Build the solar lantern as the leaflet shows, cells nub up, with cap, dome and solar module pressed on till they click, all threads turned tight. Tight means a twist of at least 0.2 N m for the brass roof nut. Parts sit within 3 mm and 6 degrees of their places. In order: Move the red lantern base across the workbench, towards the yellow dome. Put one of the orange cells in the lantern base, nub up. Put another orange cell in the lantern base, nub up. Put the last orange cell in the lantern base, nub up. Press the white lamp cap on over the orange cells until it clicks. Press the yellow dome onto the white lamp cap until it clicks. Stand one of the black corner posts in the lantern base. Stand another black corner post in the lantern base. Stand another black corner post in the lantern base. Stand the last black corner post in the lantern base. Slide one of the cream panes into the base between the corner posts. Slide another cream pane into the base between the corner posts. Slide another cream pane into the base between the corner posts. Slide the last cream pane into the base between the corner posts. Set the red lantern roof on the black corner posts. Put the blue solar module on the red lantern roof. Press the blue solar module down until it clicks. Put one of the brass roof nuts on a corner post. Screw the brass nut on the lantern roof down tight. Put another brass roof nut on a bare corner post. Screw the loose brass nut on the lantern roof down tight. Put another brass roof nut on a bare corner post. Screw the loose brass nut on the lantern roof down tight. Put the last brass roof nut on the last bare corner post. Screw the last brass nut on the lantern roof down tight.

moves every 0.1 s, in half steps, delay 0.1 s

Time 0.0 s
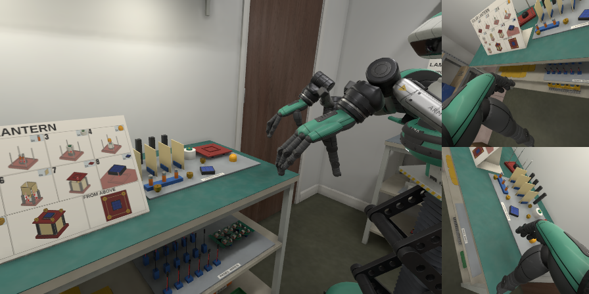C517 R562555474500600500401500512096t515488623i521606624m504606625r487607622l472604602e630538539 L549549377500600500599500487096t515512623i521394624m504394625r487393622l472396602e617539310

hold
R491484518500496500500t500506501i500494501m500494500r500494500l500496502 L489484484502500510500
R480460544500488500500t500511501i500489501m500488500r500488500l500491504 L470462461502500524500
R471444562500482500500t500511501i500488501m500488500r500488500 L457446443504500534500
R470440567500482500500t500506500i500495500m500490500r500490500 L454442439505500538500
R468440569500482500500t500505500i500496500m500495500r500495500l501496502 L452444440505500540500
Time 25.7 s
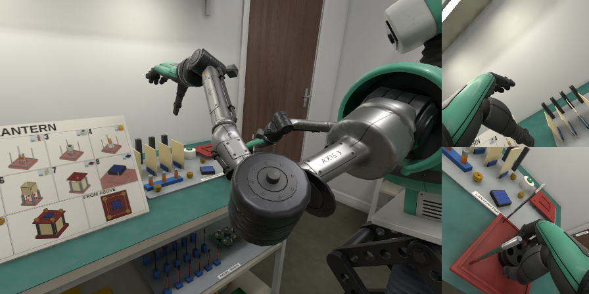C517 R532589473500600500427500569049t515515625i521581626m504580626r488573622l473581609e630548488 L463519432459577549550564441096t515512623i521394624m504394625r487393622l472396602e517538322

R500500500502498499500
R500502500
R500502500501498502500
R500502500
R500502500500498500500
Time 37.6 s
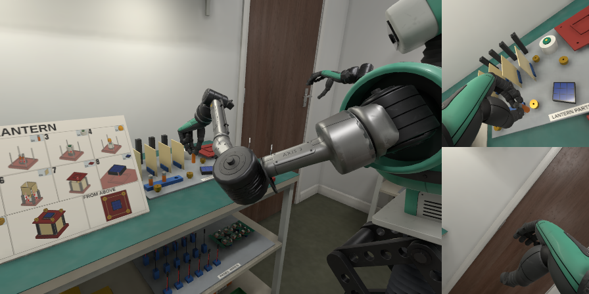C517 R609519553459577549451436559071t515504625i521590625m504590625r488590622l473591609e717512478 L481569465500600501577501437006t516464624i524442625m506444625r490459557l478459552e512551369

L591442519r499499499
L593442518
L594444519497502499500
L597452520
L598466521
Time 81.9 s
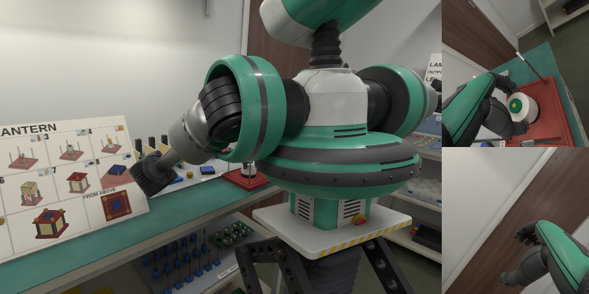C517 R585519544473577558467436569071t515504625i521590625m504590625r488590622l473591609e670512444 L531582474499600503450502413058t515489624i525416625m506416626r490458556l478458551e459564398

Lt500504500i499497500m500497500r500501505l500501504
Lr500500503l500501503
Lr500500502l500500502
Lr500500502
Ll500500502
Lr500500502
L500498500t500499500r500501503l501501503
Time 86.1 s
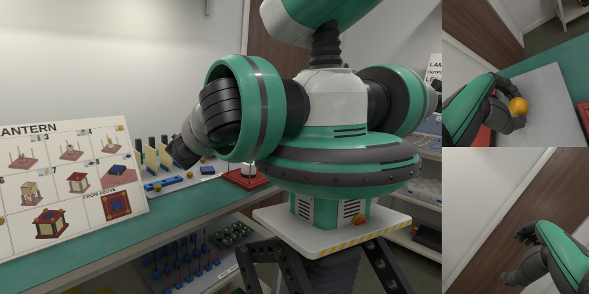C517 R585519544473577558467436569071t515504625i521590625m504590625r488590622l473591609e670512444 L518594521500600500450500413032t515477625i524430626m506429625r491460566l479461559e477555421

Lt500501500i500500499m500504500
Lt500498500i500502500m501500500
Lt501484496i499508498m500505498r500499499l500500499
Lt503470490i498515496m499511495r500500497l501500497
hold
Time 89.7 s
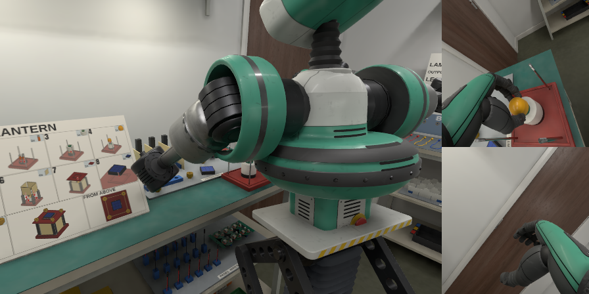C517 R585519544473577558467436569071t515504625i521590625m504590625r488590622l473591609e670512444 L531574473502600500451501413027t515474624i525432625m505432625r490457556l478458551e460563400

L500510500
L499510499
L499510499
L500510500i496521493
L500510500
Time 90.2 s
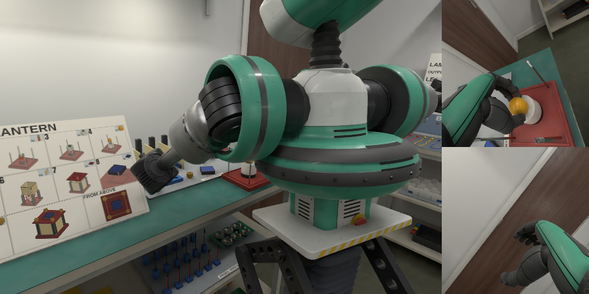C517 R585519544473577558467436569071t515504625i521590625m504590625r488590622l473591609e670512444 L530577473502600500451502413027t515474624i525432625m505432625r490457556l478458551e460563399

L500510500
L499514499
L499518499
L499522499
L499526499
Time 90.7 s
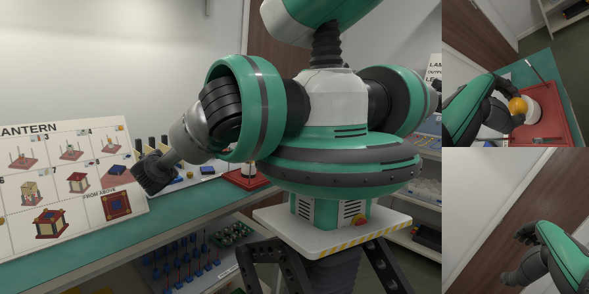C517 R585519544473577558467436569071t515504625i521590625m504590625r488590622l473591609e670512444 L531578473502600501450502413027t515474624i523432625m505432624r490457556l478458551e460564399

L499528499t504464485i499520494
L499530499
hold
L499500501497500500500
hold
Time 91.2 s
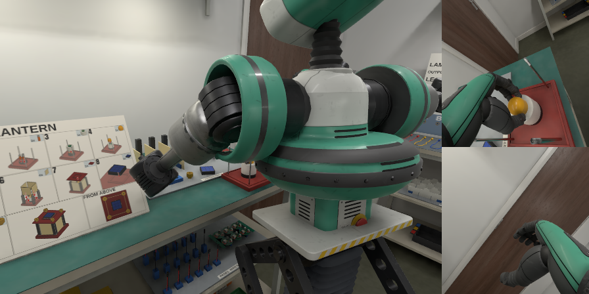C517 R585519544473577558467436569071t515504625i521590625m504590625r488590622l473591609e670512444 L531578473503600502451503413027t515474624i525432625m505432624r490457556l478458551e460564399

hold
hold
hold
hold
L500498497499500501500
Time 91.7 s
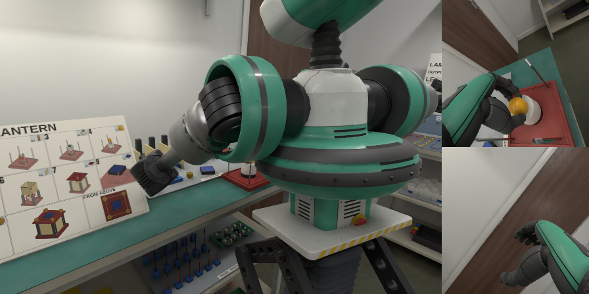C517 R585519544473577558467436569071t515504625i521590625m504590625r488590622l473591609e670512444 L531578474503600501451502413027t516474624i525432625m505433624r490457556l478458551e460564399

L500494497
hold
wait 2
Lt501480494i498510497m500509497
Lt500501500i500501500m500501500
Li500499500m500499500
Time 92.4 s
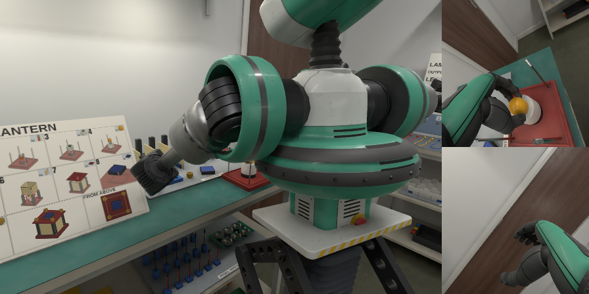C517 R585519545473577558467436569071t515504625i521590625m504590625r488590622l473591609e670512444 L531578474502600501451502413028t515474624i525432626m505432625r490457556l478458551e460564399

Lt500501500i500499500m500499500
Lt500501500i500498500m500499500
Lt500502500i500498500m500498500
Lt500509500i499493500m500491500r500502503l500500502
Lt500508500m501489500r500503504l500501503
R500500500 Lm501494500r500502506l501502506
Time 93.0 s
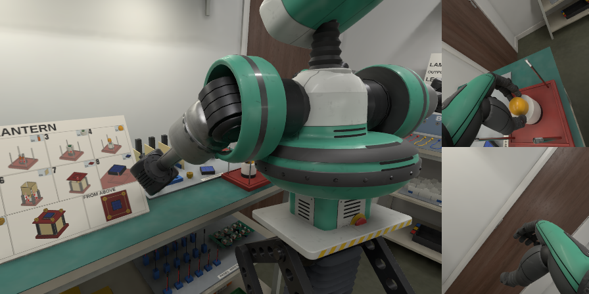C517 R585519544473577558467436569071t515504625i521590625m504590625r488590622l473591609e670512444 L530577473502600501451502413042t515481625i525425626m505424625r490458558l478459552e460564399

Lt500501500m501500500
Lm501503500l500500503
Lr500500502l500500502
Lm500501500r500500502l500500502
Lr500500502
Lr500500502
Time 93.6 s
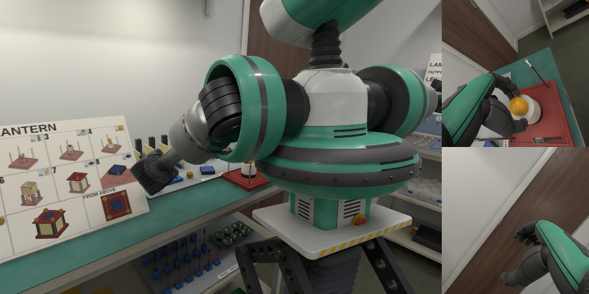C517 R585519544473577558467436569071t515504625i521590625m504590625r488590622l473591609e670512444 L530577473502600501451502413047t515484624i524422626m506422625r490460564l478460559e460564399

L500484500l501500501
L500456500
L500450500
L500472500
hold
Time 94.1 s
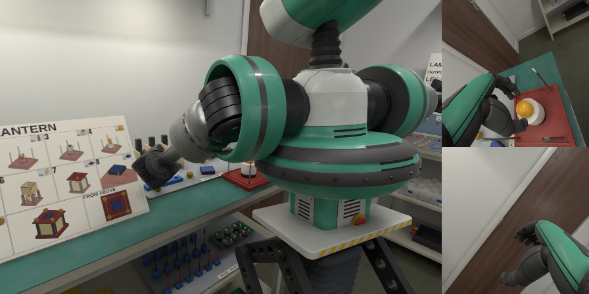C517 R585519544473577558467436569071t515504625i521590625m504590625r488590622l473591609e670512444 L530570473502600501451502413047t515484624i524422626m506422625r490460566l479460559e460561402

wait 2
Lt500503500i499496500m500505498
Lt499512501i496487501m499520487
Lt500521500i495480500m499528472
Lt500524499i494478498m500527458
Lt500517498i494485497m501514464
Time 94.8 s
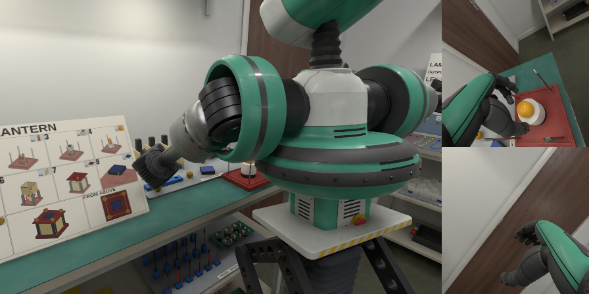C517 R585519544473577558467436569071t515504625i521590625m504590625r488590622l473591609e670512444 L530570473502600501451502413058t515499625i520405627m505448604r490460566l479460559e460561403

Lt500509498
Lm500501492
hold
L499492501t500494502i500502501m500500499
L489456506500496500500t500488501i500508501
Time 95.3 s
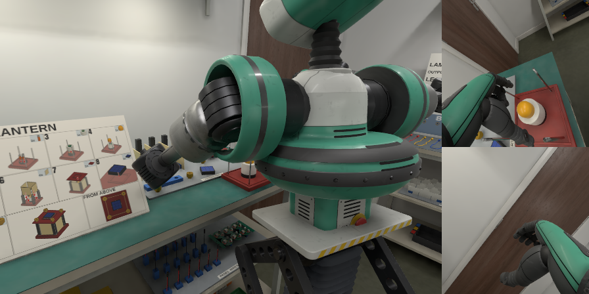C517 R585519544473577558467436569071t515504625i521590625m504590625r488590622l473591609e670512444 L530570473502600501451502413071t515512623i515395624m506457575r490460566l479460559e460561403

L475422513500492500500t500485501i500511501
L452436524500482500500t500489500i500512501
L430474537500470500500t500490500i500507499
L412498545500464500500t500488500i500509499
L405502546499464501500t500487500i500510500
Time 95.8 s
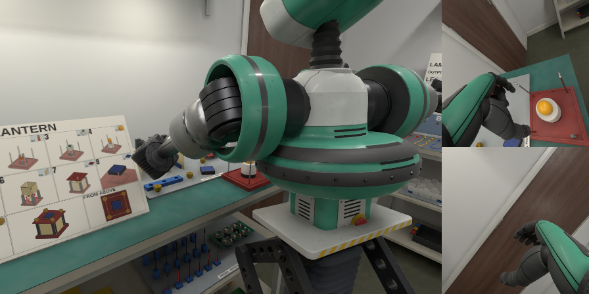C517 R585519544473577558467436569071t515504625i521590625m504590625r488590622l473591609e670512444 L521558479502600501462502407047t515495625i515410626m506456575r490460566l479460559e458556406

L404504548499464501500t500489500i500512500
L406504548501464501500t500491500i500512500
L406506548501464501500t500502500i500501500
L406504548500464503500t501491498i501510498m500500498r500500499l500500499
L406504548500464503500t500500499i500503500m501500500r500500501l500501500
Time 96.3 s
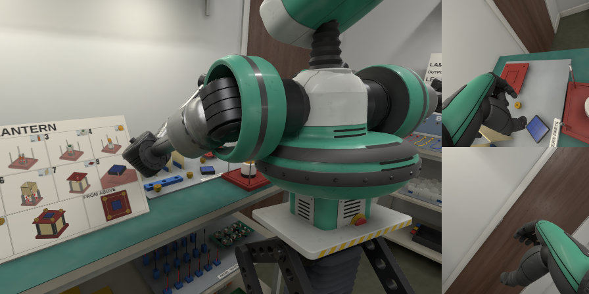C517 R585519544473577558467436569071t515504625i521590625m504590625r488590622l473591609e670512444 L494560493502600501498501400027t515481625i515423626m506456575r490460566l479460559e454552404

L406504548501464501500t500497500i500504500
L408506546501464501500t500492499i500508499m500500499r500500499
L408504546501464501500t502477494i503522494m500500497r500500497l500500498
L408504546501464501500t500498500i500502500m499500500r500500499l500499500
L408504549500464503500t499508502i498492502r500500501l500500501
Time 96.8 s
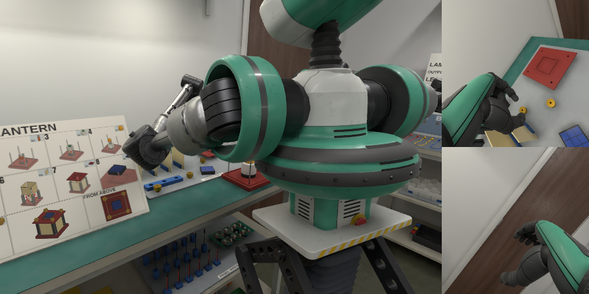C517 R585519544473577558467436569071t515504625i521590625m504590625r488590622l473591609e670512444 L469561505501600501530500405000t516464621i517442622m507457572r490460564l479461558e454548408

L408506549499462501500i498487503m500500502
L409506548500464500500i499494501
L408504546501464501500
L413504543500466503500
L446502527500478503500
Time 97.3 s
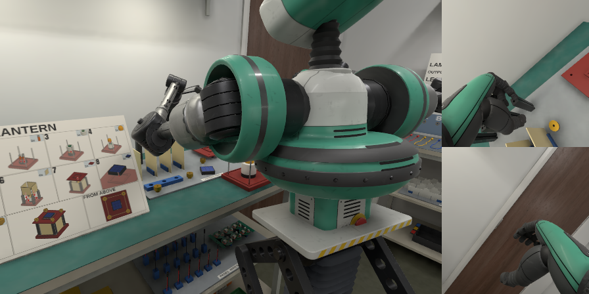C517 R585519544473577558467436569071t515504625i521590625m504590625r488590622l473591609e670512444 L447563517501600499557499418019t515477625i515429625m506457574r490460566l479461560e457541415

L482500511
hold
hold
L500500500501500501500
hold
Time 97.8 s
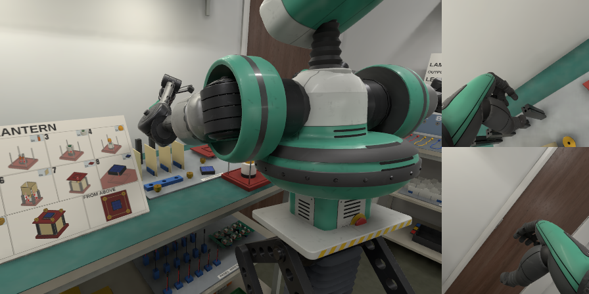C517 R585519544473577558467436569071t515504625i521590625m504590625r488590622l473591609e670512444 L440563520500600499564499423019t515477625i515429625m506457574r490460566l479461560e460537419

L500510500
L500528497e494510489
L500544494
L498554496
L499546499
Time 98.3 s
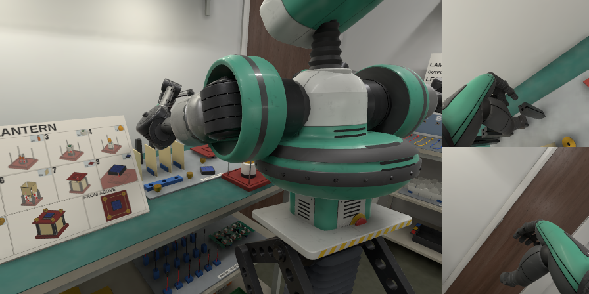C517 R585519544473577558467436569071t515504625i521590625m504590625r488590622l473591609e670512444 L440568520500600500564500423019t515477625i515429625m506457574r490460566l479461560e459539418

L500524500
hold
hold
Lt501494500i500505500
hold
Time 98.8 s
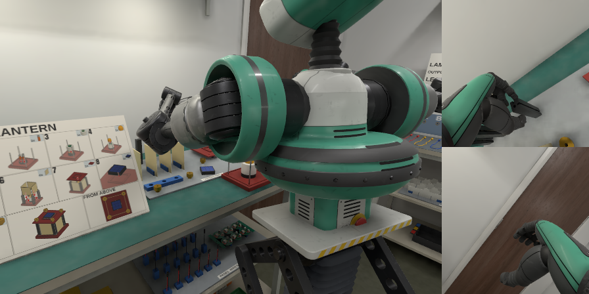C517 R585519544473577558467436569071t515504625i521590625m504590625r488590622l473591609e670512444 L440574520500600500564500423019t515477625i515429625m506457574r490460566l479461560e459542417

Lt500494500i500506500
Lt500495500i500506500
Lt499496500i500506500
Lt500495500i501506500
Lt501494498i501506498l500500499
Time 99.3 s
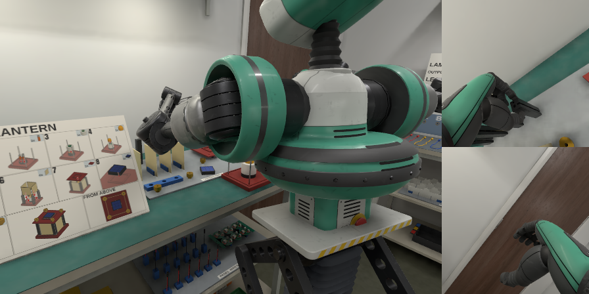C517 R585519544473577558467436569071t515504625i521590625m504590625r488590622l473591609e670512444 L440574520500600500564500423008t515470625i515437626m506457574r490460566l479461560e459542417

Lt502484494i503516494m500500498r500500498l500499498
Lt503474489i504525489m500500497r500500497l501500497
Lt503472488i505527488m500500497r500500497l501499497
Lm500500497r500500497
Lm500500497r500500497l501499498
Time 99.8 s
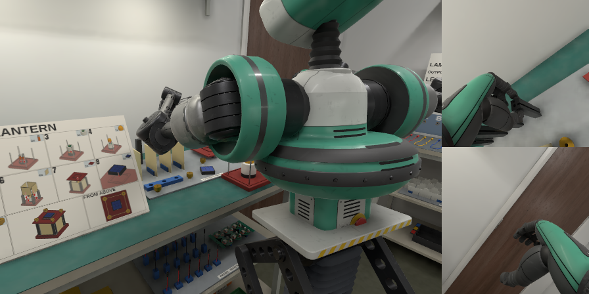C517 R585519545473577558467436569071t515504625i521590625m504590625r488590622l473591609e670512444 L440575520500600500564500423005t514467624i516439625m506456571r490460563l479461557e459542417

Lt505473489m500500497r500500497l500500498
Lm500500497r500500497l500500498
hold
L501474499m500500497r500499497l500499498
L504432496
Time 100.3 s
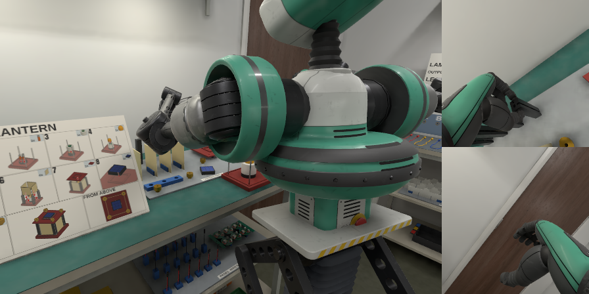C517 R585519545473577558467436569071t515504625i521590625m504590625r488590622l473591609e670512444 L440573520500600500564500423005t515467624i515439625m507456566r490460559l479460553e459542417

L512400487m500500497l500499498
L524394473
L532400464m500499498r499499499l500499499
L537408461
L548428449e481490486
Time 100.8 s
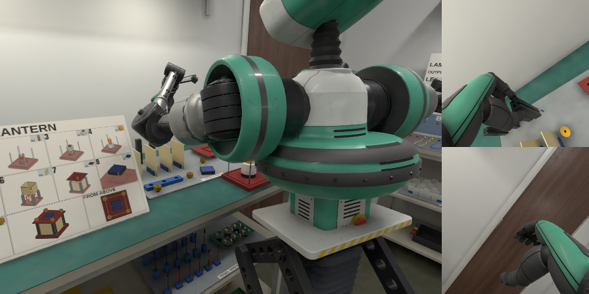C517 R585519544473577558467436569071t515504625i521590625m504590625r488590622l473591609e670512444 L445550514500600501565501424005t515467624i515439625m507456563r490459557l478458551e456537417

L563454433r500498499
L573476421
L576482418
L576482418e489518477
L576482418e480498474
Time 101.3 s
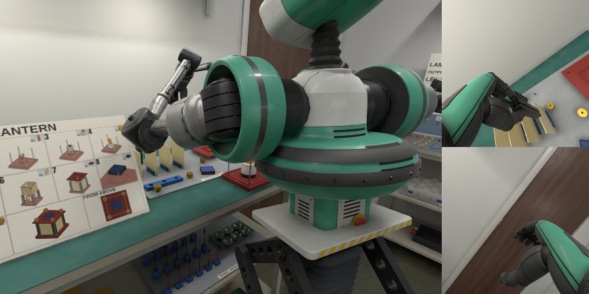C517 R585519544473577558467436569071t515504625i521590625m504590625r488590622l473591609e670512444 L462540496499600501565502424006t515467624i515439625m507455563r490457556l478458551e452539411

L576482418e470474473
L576482418e457444470
L576482418e456420469
L575482416e463410472
L559486434e478428480
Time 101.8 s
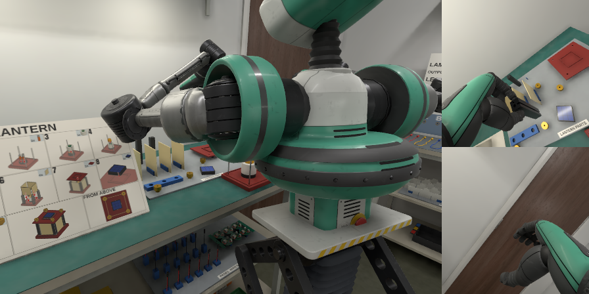C517 R585519544473577558467436569071t515504625i521590625m504590625r488590622l473591609e670512444 L483535472499600502564502424006t516467624i515439625m507455563r490457556l478458551e442525402

L529496467e491466492
Le499490499
L500502500
hold
B498498500
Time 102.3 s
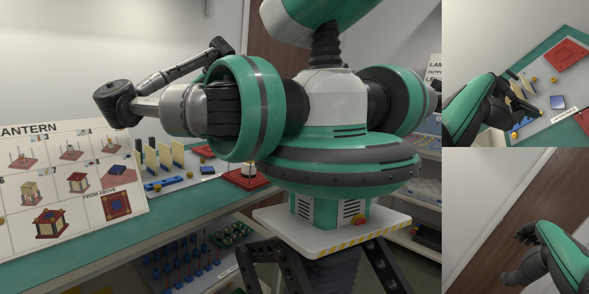C517 R585519545473577558467436569071t515504625i521590625m504590625r488590622l473591609e670512444 L487534468500600500564500424006t516467624i515439625m507455563r490457556l478458551e440521401

B493493500
B486486500
B480480500
B474474500
B470469499
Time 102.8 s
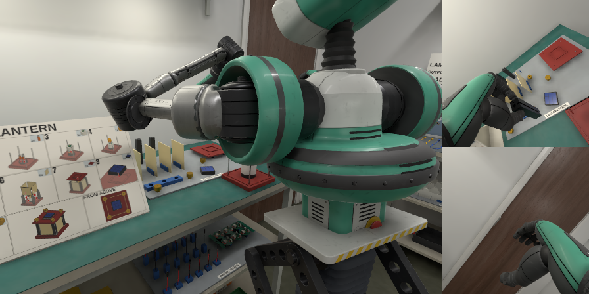C517 R596519541473577558467436569071t515504625i521590625m504590625r488590622l473591609e681512440 L497534464500600500564500423006t516467624i515439625m507455563r490457556l478458551e451521397

B467467499
B467467500
B468468500
B471471500
B476476500
